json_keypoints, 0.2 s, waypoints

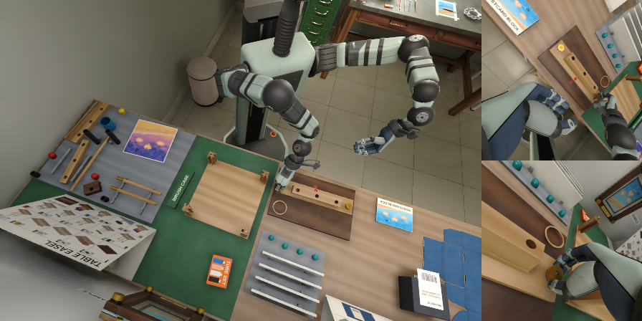R 465 -113 42, 0 0 -100, 56 -83 0, 17, tips 10 25 104, 20 55 105, 5 53 104, -9 36 47. L 474 141 244, -32 -91 -27, -39 -14 91, 20, tips 12 -23 105, 18 -55 105, 4 -55 105, -10 -56 102. Base. Camera 687 -414 962, -38 17 -91, 34 94 3
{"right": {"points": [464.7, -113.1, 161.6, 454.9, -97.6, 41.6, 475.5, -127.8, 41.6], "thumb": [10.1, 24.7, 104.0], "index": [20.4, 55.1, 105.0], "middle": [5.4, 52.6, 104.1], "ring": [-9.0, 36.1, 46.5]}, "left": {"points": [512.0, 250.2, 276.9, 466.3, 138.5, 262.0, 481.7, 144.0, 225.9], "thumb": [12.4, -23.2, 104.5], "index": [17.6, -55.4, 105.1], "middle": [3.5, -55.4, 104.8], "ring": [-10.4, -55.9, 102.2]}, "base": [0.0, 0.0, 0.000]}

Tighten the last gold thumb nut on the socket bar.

{"right": {"points": [464.9, -113.8, 160.7, 459.8, -103.9, 40.7, 470.8, -123.3, 40.7], "thumb": [21.1, 52.7, 92.0], "index": [17.4, 38.1, 99.0], "middle": [4.9, 41.5, 99.3], "ring": [-9.0, 36.2, 46.4]}, "left": {"points": [512.0, 250.0, 277.1, 466.5, 138.3, 261.9, 481.7, 143.8, 226.2], "thumb": [12.3, -23.2, 104.5], "index": [17.6, -55.6, 105.1], "middle": [3.5, -54.7, 104.9], "ring": [-10.5, -55.7, 102.2]}, "base": [-0.1, -0.2, 0.000]}
